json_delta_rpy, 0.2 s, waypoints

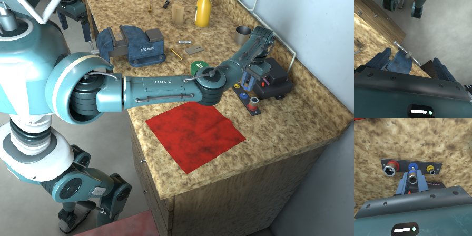R 576 -455 434, 0 0 -100, 26 97 0, 21. L 298 133 552, 0 0 -100, 0 100 0, 110. Base. Camera -266 -705 1180, 55 36 -75, 59 -80 5

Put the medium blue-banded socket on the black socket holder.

{"right": {"position": {"x": 0.0, "y": 0.0, "z": -24.0}, "rotation": {"roll": 0.1, "pitch": -0.2, "yaw": -0.1}, "grip": 0.00}, "left": {"position": {"x": -1.0, "y": -0.1, "z": 0.1}, "rotation": {"roll": 0.0, "pitch": 0.2, "yaw": 0.0}}, "base": {"forward": -0.4, "left": -0.1, "turn_left": 0.0}}
